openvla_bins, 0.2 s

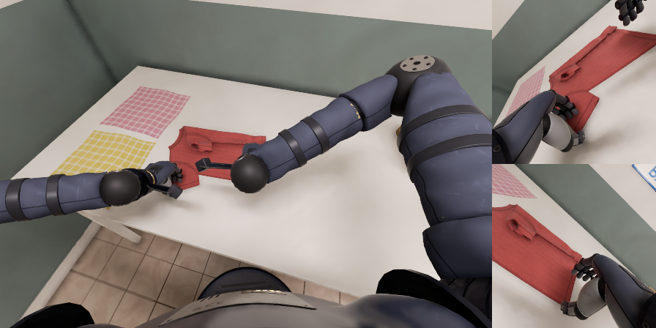R 12 13 593, 2 45 89, 15 -88 44, 55, tips 15 12 124, 21 82 126, 4 82 126, -13 83 122, -28 85 109. L -222 69 615, 1 55 84, -15 83 -54, 32, tips 15 -23 124, 21 -70 125, 4 -70 125, -13 -71 121, -28 -73 109. Base. Head -5 55. Camera 558, 0 -57 -82

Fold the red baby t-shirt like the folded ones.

128 128 128 128 128 128 148 128 128 128 128 128 128 128 128 128 128 128 128 128 128 128 128 127 129 128 128 128 69 128 124 128 128 132 128 128 132 128 128 131 128 128 132 128 128 128 128 128 128
